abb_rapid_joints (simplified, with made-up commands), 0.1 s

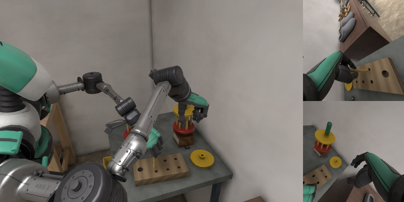R joints 120 50 -84 91 -99 77 -147, 620 -201 302, 1 0 -100, 99 17 1, 41, tips 15 19 125, 23 74 126, 6 75 125, -10 40 66, -21 39 59. L joints 101 18 -89 100 68 -55 0, 506 -130 132, 34 6 -94, -16 99 1, 1, tips 15 -35 124, 16 -57 125, 6 -44 71, -10 -41 63, -22 -40 57. Torso joints 173. Base. Camera 296 -659 687, 32 81 -48, 92 -39 -4
T_ROB_R: MoveAbsJ [119.6,49.7,-84.5,91.0,-99.0,76.7,-146.9], v10, fine, tool0;
T_ROB_R: g_MoveTo 40.7;
T_ROB_R: Set_thumb [14.9,18.7,124.7];
T_ROB_R: Set_index [23.3,74.0,125.6];
T_ROB_R: Set_middle [6.4,74.8,125.4];
T_ROB_R: Set_ring [-10.1,40.1,65.9];
T_ROB_R: Set_little [-21.1,39.3,59.4];
T_ROB_L: MoveAbsJ [100.7,18.3,-88.6,99.8,68.0,-54.5,0.0], v10, fine, tool0;
T_ROB_L: g_MoveTo 0.5;
T_ROB_L: Set_thumb [15.2,-34.8,124.1];
T_ROB_L: Set_index [15.9,-56.7,125.4];
T_ROB_L: Set_middle [6.2,-43.9,70.8];
T_ROB_L: Set_ring [-10.3,-41.0,62.6];
T_ROB_L: Set_little [-21.7,-40.0,56.8];
Set_torso [172.9];
Set_base [0.0,0.0,0.0];

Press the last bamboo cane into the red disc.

T_ROB_R: MoveAbsJ [120.0,49.7,-84.3,91.0,-98.9,77.1,-146.9], v20, fine, tool0;
T_ROB_R: g_MoveTo 40.6;
T_ROB_R: Set_thumb [14.8,18.8,124.6];
T_ROB_R: Set_index [23.4,74.0,125.6];
T_ROB_R: Set_middle [6.4,74.4,125.4];
T_ROB_R: Set_ring [-10.1,40.1,65.6];
T_ROB_R: Set_little [-21.5,39.4,58.6];
T_ROB_L: MoveAbsJ [104.3,25.3,-86.2,106.8,74.2,-56.5,-3.2], v300, fine, tool0;
T_ROB_L: g_MoveTo 0.0;
T_ROB_L: Set_thumb [15.0,-38.0,123.7];
T_ROB_L: Set_index [16.0,-53.5,125.1];
T_ROB_L: Set_middle [6.2,-43.8,70.6];
T_ROB_L: Set_ring [-10.5,-41.2,62.5];
T_ROB_L: Set_little [-21.4,-40.0,56.7];
Set_torso [170.9];
Set_base [-0.1,0.1,0.0];
